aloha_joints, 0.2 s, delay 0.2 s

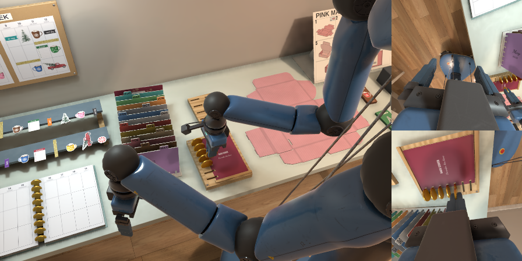R joints 0 -16 110 0 -94 150, 338 -216 107, 0 -1 -100, -50 87 -1, 4. L joints -16 15 95 0 -110 16, 505 93 213, 0 0 -100, 0 -100 0, 94. Torso joints 817. Base. Camera 304 477 1035, 8 -64 -77, -99 -17 3
[-0.282, 0.269, 1.657, 0.000, -1.926, 0.282, 1.00, -0.001, -0.273, 1.923, -0.006, -1.649, 2.623, 0.04, 0.817, 0.000, 0.000, 0.000]

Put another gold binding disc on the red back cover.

[-0.282, 0.269, 1.657, 0.000, -1.926, 0.282, 1.00, -0.089, -0.260, 1.777, -0.004, -1.518, 2.721, 0.00, 0.817, 0.000, 0.000, 0.000]
